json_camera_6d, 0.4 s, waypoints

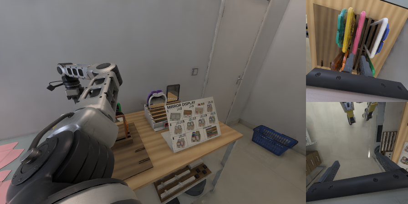R 295 152 49, 0 91 42, -57 -35 74, 110. L -418 31 586, 0 91 42, -41 -38 83, 21. Base. Head 55 25. Camera 563, 0 -91 -42
{"right": {"position": [0.295, 0.152, 0.049], "rotation": [-0.820, 0.242, -0.519, -0.572, -0.348, 0.742], "gripper": 0.110}, "left": {"position": [-0.418, 0.031, 0.586], "rotation": [-0.911, 0.174, -0.374, -0.412, -0.384, 0.826], "gripper": 0.021}, "base": [0.000, 0.000, 0.000], "head": [0.961, 0.436]}

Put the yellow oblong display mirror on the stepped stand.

{"right": {"position": [0.295, 0.152, 0.049], "rotation": [-0.820, 0.242, -0.519, -0.572, -0.349, 0.742], "gripper": 0.110}, "left": {"position": [-0.451, 0.058, 0.527], "rotation": [-0.913, 0.173, -0.370, -0.408, -0.387, 0.827], "gripper": 0.021}, "base": [0.000, 0.000, 0.000], "head": [0.960, 0.436]}
